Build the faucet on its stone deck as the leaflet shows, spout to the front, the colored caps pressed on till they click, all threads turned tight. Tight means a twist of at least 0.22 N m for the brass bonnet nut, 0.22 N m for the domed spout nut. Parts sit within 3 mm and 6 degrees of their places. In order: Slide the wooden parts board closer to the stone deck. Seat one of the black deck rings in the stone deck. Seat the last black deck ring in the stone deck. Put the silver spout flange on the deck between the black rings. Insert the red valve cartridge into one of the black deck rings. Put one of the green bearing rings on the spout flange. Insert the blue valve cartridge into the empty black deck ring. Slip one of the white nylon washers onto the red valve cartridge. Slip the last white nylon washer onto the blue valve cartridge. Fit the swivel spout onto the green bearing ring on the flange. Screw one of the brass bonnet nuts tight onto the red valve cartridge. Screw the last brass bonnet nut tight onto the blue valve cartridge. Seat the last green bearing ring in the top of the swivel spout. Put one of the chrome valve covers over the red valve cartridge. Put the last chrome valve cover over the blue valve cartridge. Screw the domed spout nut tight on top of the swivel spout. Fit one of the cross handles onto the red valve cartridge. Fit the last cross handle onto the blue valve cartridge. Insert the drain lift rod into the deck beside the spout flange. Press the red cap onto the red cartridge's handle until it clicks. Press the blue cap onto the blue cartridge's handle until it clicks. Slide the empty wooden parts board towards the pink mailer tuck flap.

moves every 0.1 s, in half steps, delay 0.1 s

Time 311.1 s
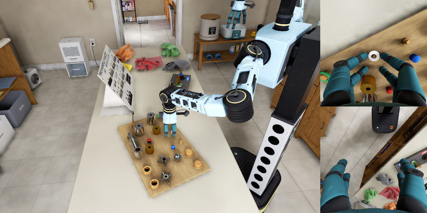C537 R608599584500600500430500429112t519434631i519566631m481566631r481434631e684551589 L501684441500600500501500400025t519521631i519480631m481480631r481520631e559610394

Lt500496500i500505500m500505500
Lt500501500i500500499m500505500r500495500
Li500500499m500505500r500495500
Lm500505500
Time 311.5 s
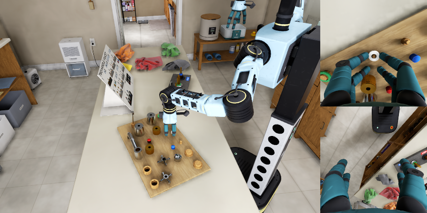C537 R608599584500600500430500429112t519434631i519566631m481566631r481434631e684551589 L501684441500600500501500400021t519519631i519482632m481485631r481515631e559611394

Lm500505500r500495500
Lm500505500r500495500
Li500499500m500505500
Lm500505500r500495500
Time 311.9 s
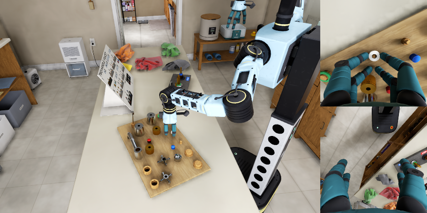C537 R608599584500600500430500429112t519434631i519566631m481566631r481434631e684551589 L501684441500600500501500400022t519521631i519482631m481490631r481510631e559610394

Li500501500m500501500r500499500
Lt500496499i500506499m500505498r500495498
Lt500496500i500504500m500503499r500497499
Lt500500501i500500501m500502499r500499499
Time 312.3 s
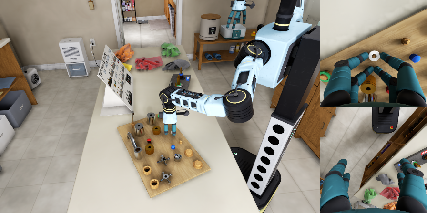C537 R608599584500600500430500429112t519434631i519566631m481566631r481434631e684551589 L501684441500600500501500400022t519520631i519482631m481493631r481507631e559610394

Lt500498499i500505498m500506497r500494497
L503496500t500496498i500508497m500509496r500491496
L502484499
L502468499t500495499i500508498m500509497r500491497
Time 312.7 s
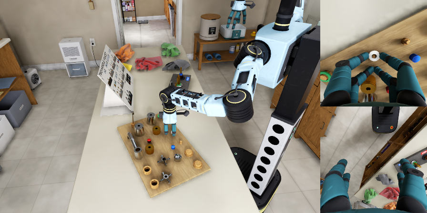C537 R608599584500600500430500429112t519434631i519566631m481566631r481434631e684551589 L501684441500600500501500400020t519519631i519483631m481494631r481507631e559610394

L503448500t500495499
L504432505
L506412516m500509496e500500500
L508400535e487500506
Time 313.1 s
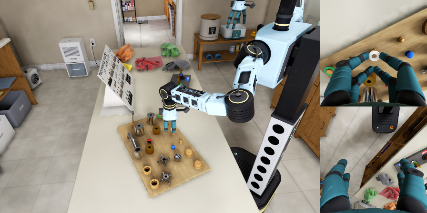C537 R608599584500600500430500429112t519434631i519566631m481566631r481434631e684551589 L501677441500600500501500400019t519519631i519484631m481494631r481506631e560610394

L511402566e465496514
L516416594
L519440620
L523462633
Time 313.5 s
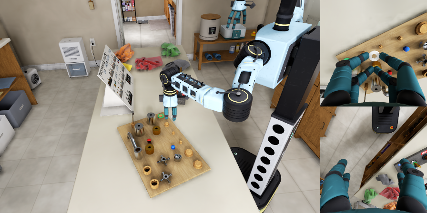C537 R608599584500600500430500429112t519434631i519566631m481566631r481434631e684551589 L502664447499600500501500400019t519519631i519484631m481495631r481506631e556609395

L525478641
L526484643502498499500
L527486644
L527488644
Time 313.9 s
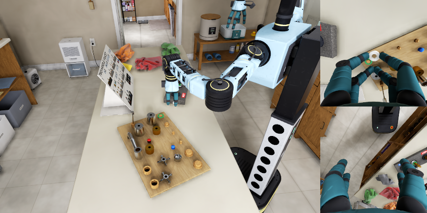C537 R608599584500600500430500429112t519434631i519566631m481566631r481434631e684551589 L505658471500600499501499400019t519519631i519484631m481495631r481506631e541603404

L526488646
L526488646e421442621
L526488646
L526488646
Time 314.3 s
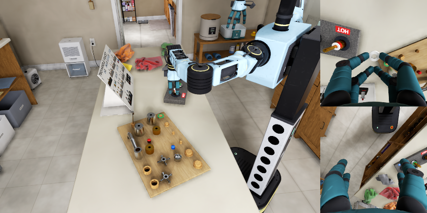C537 R608599584500600500430500429112t519434631i519566631m481566631r481434631e684551589 L508656493500600499502499400019t519519631i519484631m481495631r481506631e527595420

L524488644
L524488644
L526488646e479472646
L524488647e492472645
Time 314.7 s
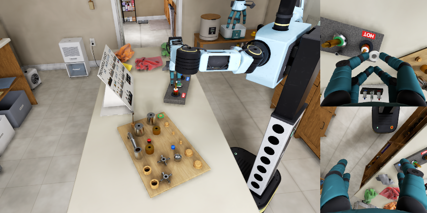C537 R608599584500600500430500429112t519434631i519566631m481566631r481434631e684551589 L511654516500600499502499400019t519519631i519484631m481495631r481506631e518587441

L524488647e503480646
L524486647
L526486646501498502500
L524488644
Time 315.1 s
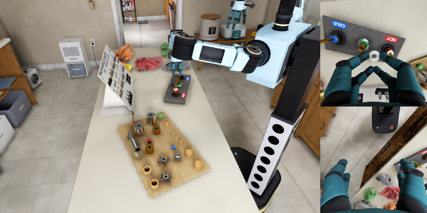C537 R608599584500600500430500429112t519434631i519566631m481566631r481434631e684551589 L515652539501600499502499400019t519519631i519484631m481495631r481506631e518584464

L523492640
L523498630
L518516602
L514538569
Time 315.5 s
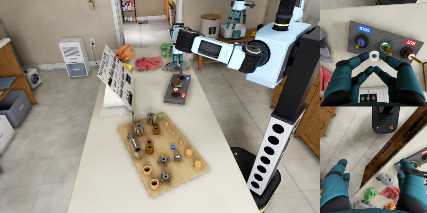C537 R608599585500600500430500429112t519434631i519566631m481566631r481434631e684551589 L518651559500600498503498400019t519519631i519484631m481495631r481506631e524586486

L507542539e525522542
L501536517
L501522504
hold
